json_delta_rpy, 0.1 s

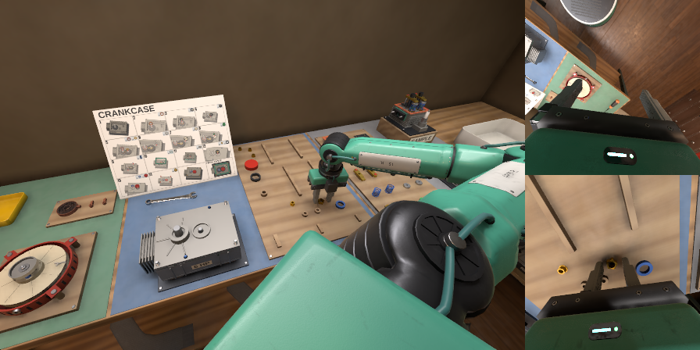R 297 -584 19, 0 0 -100, -65 -76 0, 36. L 465 315 428, 0 0 -100, 0 100 0, 110. Base. Head -49 42. Camera 108 -64 599, 49 -55 -68, -75 -66 0

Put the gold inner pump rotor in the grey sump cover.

{}
